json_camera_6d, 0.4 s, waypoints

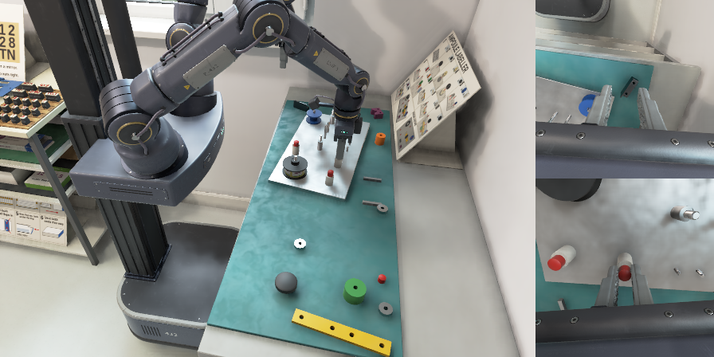R 206 -75 1062, 0 75 66, 20 -65 74, 15. L 54 -390 1248, 0 76 65, 16 -65 75, 32. Base. Camera 714, 0 -75 -66
{"right": {"position": [0.206, -0.075, 1.062], "rotation": [-0.980, -0.130, 0.152, 0.200, -0.646, 0.737], "gripper": 0.015}, "left": {"position": [0.054, -0.390, 1.248], "rotation": [-0.987, -0.110, 0.121, 0.163, -0.646, 0.746], "gripper": 0.032}, "base": [0.000, 0.000, 0.000]}

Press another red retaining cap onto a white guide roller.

{"right": {"position": [0.206, -0.069, 1.068], "rotation": [-0.980, -0.129, 0.153, 0.200, -0.646, 0.736], "gripper": 0.000}, "left": {"position": [0.054, -0.390, 1.248], "rotation": [-0.987, -0.109, 0.122, 0.164, -0.647, 0.745], "gripper": 0.032}, "base": [0.000, 0.000, 0.000]}
